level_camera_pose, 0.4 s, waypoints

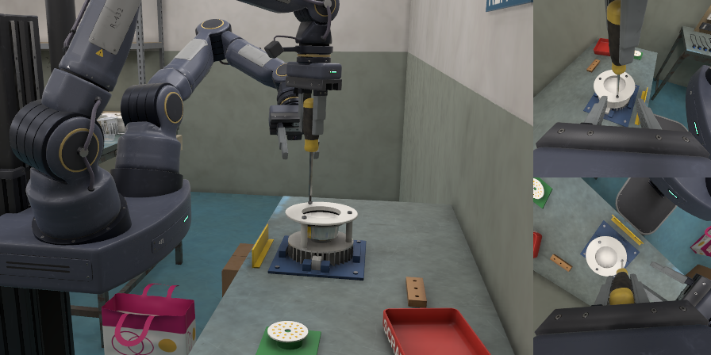R 85 170 1084, -2 100 -1, -56 0 83, 29. L 69 232 1150, 7 57 -82, -100 0 -9, 52. Base. Camera 415, 0 24 97, 100 0 0
R521543521498600499444500583029 L517558538507557418400500491052 B500500500

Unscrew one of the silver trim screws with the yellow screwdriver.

R521543521500600498401500511000 L517558537
